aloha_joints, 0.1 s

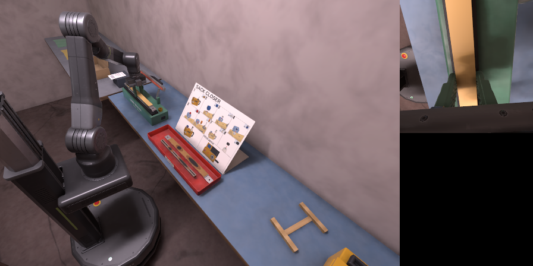R joints -56 37 84 0 59 -42, 394 381 114, 0 0 -100, 99 14 0, 28. Torso joints 412. Base. Camera 142 -732 787, 41 61 -68, 85 -52 4
[-0.979, 0.642, 1.471, 0.002, 1.027, -0.734, 0.25, 0.412, 0.000, 0.000, 0.000]

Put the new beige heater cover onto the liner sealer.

[-0.980, 0.649, 1.475, 0.002, 1.016, -0.733, 0.00, 0.412, 0.000, 0.000, 0.000]
